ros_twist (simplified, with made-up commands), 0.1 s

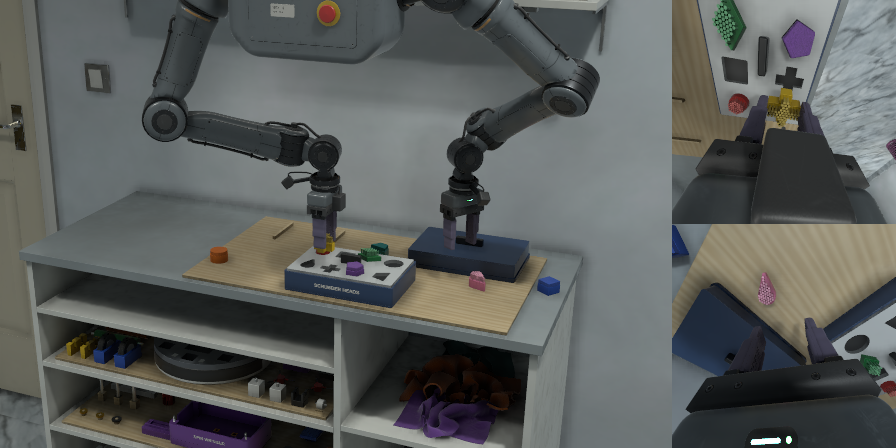R 292 -234 118, 0 0 -100, -84 55 0, 56. L 147 50 130, 0 0 -100, -100 2 0, 45. Base. Camera -1766 -760 928, 87 36 -34, 38 -92 1

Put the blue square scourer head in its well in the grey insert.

right_twist: {linear: {x: 0.074, y: -0.248, z: 0.001}, angular: {x: 0.00, y: 0.01, z: -0.08}}
right_gripper: {position: 0.056}
left_twist: {linear: {x: -0.019, y: -0.051, z: -0.070}, angular: {x: 0.01, y: -0.01, z: 0.07}}
left_gripper: {position: 0.035}
cmd_vel: {linear: {x: 0.000, y: 0.000}, angular: {z: 0.00}}
